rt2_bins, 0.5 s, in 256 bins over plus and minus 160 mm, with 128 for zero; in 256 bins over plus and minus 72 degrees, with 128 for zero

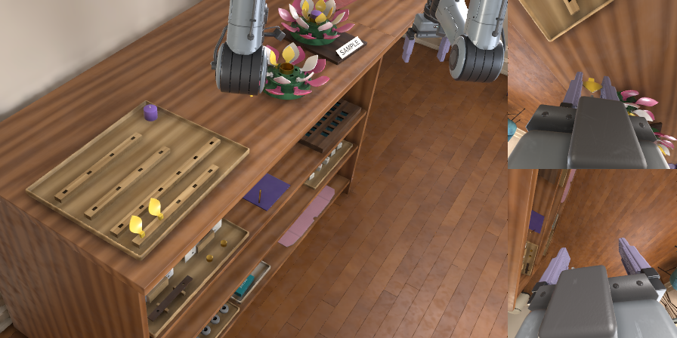R 273 -296 176, 0 0 -100, 0 -100 0, 94. L 217 215 137, -1 1 -100, 98 21 -1, 36. Base. Camera -1084 437 1071, 71 -14 -69, -14 -99 6

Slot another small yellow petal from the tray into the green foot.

0 128 128 128 128 128 128 0 212 66 125 132 129 161 180 128 128 128
